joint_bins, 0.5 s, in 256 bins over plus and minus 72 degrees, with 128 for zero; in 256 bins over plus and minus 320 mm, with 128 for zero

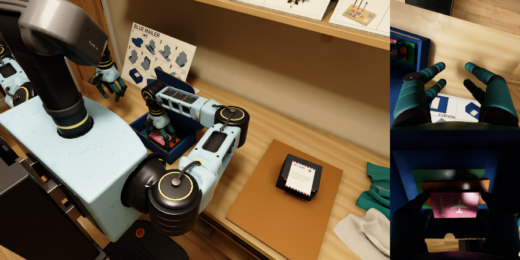R joints 82 -1 -96 90 -98 84 6, 361 101 48, 0 0 -100, -6 -100 0, 95, tips 18 -56 131, 19 55 132, -19 55 131, -19 -55 132. L joints 132 90 -124 131 -85 96 145, 347 332 160, 0 0 -100, -23 97 0, 34, tips 19 25 131, 19 -25 131, -19 -25 131, -19 25 131. Torso joints 653. Base. Camera -69 -379 743, 56 40 -72, 59 -80 2

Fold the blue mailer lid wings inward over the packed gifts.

135 129 136 131 135 136 129 217 128 128 128 128 128 128 128 128 128 128 128 128 128 128 128 128 128 128 128 79 128 128 128 128 128 128 128 128 128 128 128 128 128 128 128 128
